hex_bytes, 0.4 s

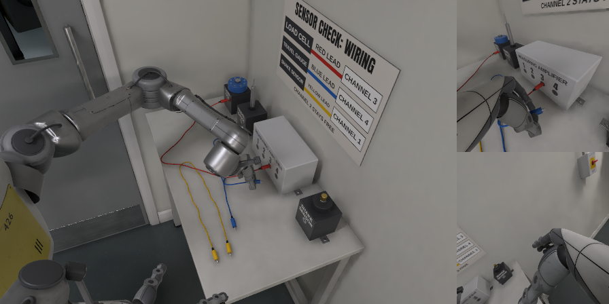R -68 565 238, 41 50 76, 87 5 -50, 104, tips 9 -10 133, 25 112 135, 7 113 135, -11 113 131. L 82 827 679, 42 90 -13, -2 -13 -99, 0, tips 18 -39 122, 19 -62 123, 7 -49 68, -11 -46 61. Camera 894, 0 71 70, 100 0 0

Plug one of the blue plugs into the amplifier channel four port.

80080080080080080000080080080080080080080080080080080080086B72C8D792883E4BFFFF800800800800800800800800800800800800
